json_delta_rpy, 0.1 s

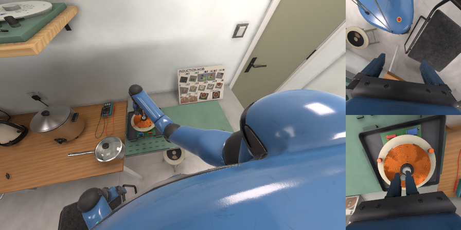R 617 -63 940, -1 0 -100, 29 96 0, 16. L 221 248 861, 0 0 -100, -20 98 0, 94. Base. Camera 95 -32 1620, 51 -26 -82, -45 -89 0

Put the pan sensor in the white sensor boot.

{"right": {"position": {"x": 1.0, "y": 2.3, "z": -3.2}, "grip": 0.00}}
